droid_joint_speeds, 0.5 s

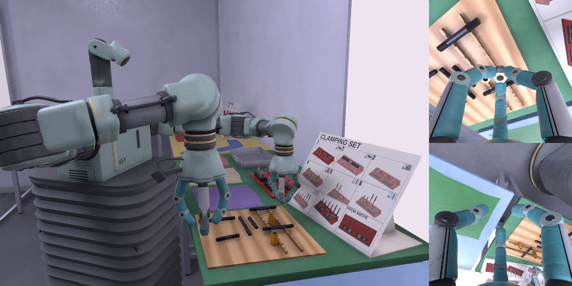R joints 110 53 -97 101 -117 119 73, 481 -303 210, 0 0 -100, -43 90 0, 40, tips 0 -29 147, 24 14 147, -24 14 147. L joints 83 29 -78 82 -139 120 40, 573 167 88, 0 0 -100, 87 49 0, 14, tips 0 14 146, 12 -8 146, -14 -8 146. Torso joints 303. Base. Camera 707 -835 486, -34 92 -20, 94 34 -3

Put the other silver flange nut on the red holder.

[0.00, 0.00, 0.00, 0.00, 0.00, 0.00, 0.00, 0.72, 0.000, 0.000, 0.000, 0.000, 0.000, 0.000, 0.000, 0.000, 0.000, 0.00, 0.49, -0.01, 0.31, 0.10, -0.04, -0.20, 1.00, 0.000, 0.000, 0.000, 0.000, 0.000, 0.000, 0.000, 0.000, 0.000, 0.000, 0.000, 0.000, 0.000]
